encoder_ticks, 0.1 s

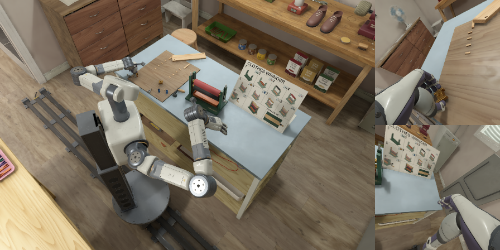R joints 111 53 -76 124 -99 102 -102, 462 -192 1151, 0 0 -100, 99 -17 0, 96, tips 15 -12 123, 21 106 124, 4 106 125, -13 107 122, -28 104 102. L joints 98 127 -109 117 44 -66 73, 242 666 877, 0 0 -100, -33 -94 0, 31, tips 15 -23 124, 21 -70 125, 4 -69 125, -13 -70 122, -28 -71 109. Torso joints 657. Base. Camera 55 -871 2293, 21 54 -81, 93 -37 0
3314,2646,1184,3463,924,3209,887,96,15,-12,123,21,106,124,4,106,125,-13,107,122,-28,104,102,3166,3494,806,3382,2550,1292,2874,31,15,-23,124,21,-70,125,4,-69,125,-13,-70,122,-28,-71,109,657,0,0,2048

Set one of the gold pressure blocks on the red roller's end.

3315,2645,1185,3462,924,3209,887,96,15,-12,123,21,106,124,4,106,125,-13,107,122,-28,104,102,3179,3496,794,3380,2542,1292,2872,24,15,-26,124,21,-66,125,4,-64,125,-13,-65,122,-28,-66,109,657,0,0,2048
